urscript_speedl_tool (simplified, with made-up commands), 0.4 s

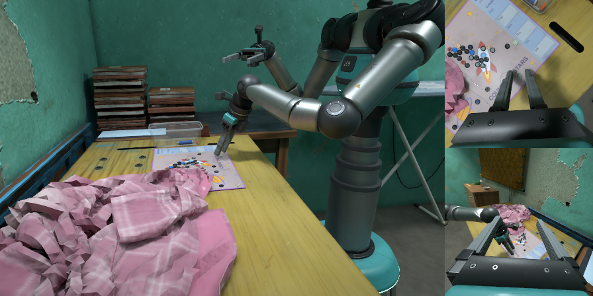R 49 39 980, -52 14 -84, -85 0 52, 80. L -7 310 868, -35 90 24, 56 -1 83, 26. Camera 337, 0 33 94, 100 1 0

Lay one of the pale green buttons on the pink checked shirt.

right: speedl(in_tool([0.000, 0.000, 0.000, 0.00, 0.00, 0.00]), a=5)
right: rq_move(0)
left: speedl(in_tool([-0.008, -0.001, 0.018, 0.00, 0.00, 0.00]), a=5)
left: rq_move(172)
